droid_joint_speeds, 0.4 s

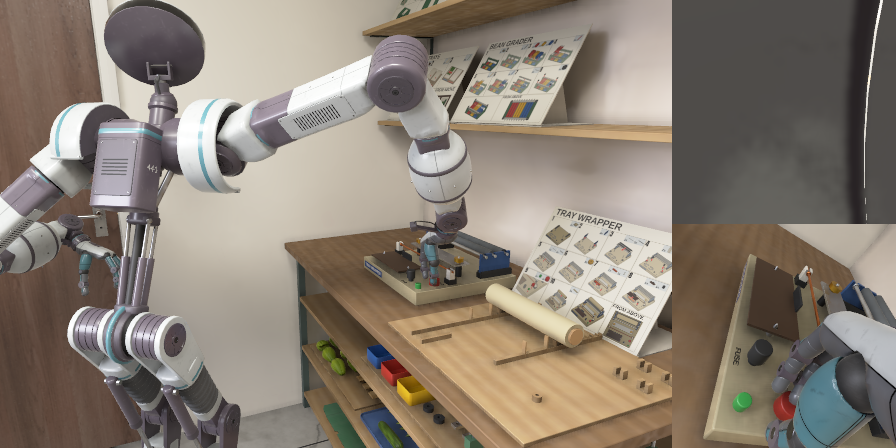R joints 56 117 -86 108 -6 19 84, 330 -697 901, 1 0 -100, 95 30 1, 28, tips 21 33 153, 33 84 155, 9 79 151. L joints -25 31 34 130 98 -102 -63, 154 342 844, -36 -28 -89, -25 95 -20, 93, tips 21 -1 153, 30 -115 154, 6 -115 154. Torso joints 497. Base. Camera -1045 -809 1397, 93 27 -24, 28 -96 -2

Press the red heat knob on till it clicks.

[-0.03, 0.02, 0.04, 0.01, 0.00, 0.01, 0.02, 0.72, 0.000, 0.000, 0.000, 0.000, 0.000, 0.000, 0.003, 0.014, 0.009, 0.00, 0.00, 0.00, 0.00, 0.00, 0.00, 0.00, 0.22, 0.000, 0.000, 0.000, 0.000, 0.000, 0.000, 0.000, 0.000, 0.000, 0.000, 0.000, 0.000, 0.000]
